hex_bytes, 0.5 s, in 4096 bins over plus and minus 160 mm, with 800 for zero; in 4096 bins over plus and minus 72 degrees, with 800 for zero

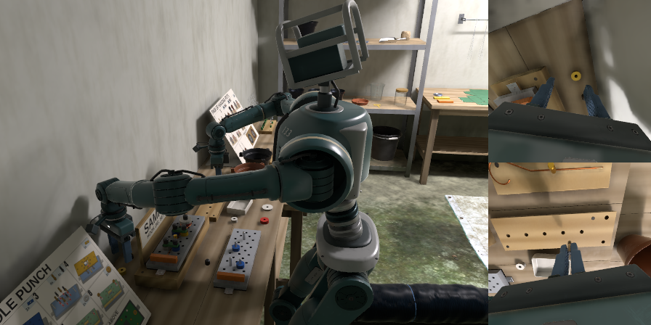R -117 694 1414, 1 100 0, 1 0 100, 7. L -378 700 947, 0 100 -1, -76 0 65, 57. Base. Camera 781, -1 40 92, 100 2 0

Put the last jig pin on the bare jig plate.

6471BD73C800800800FFF8008008008008008007BD800800800
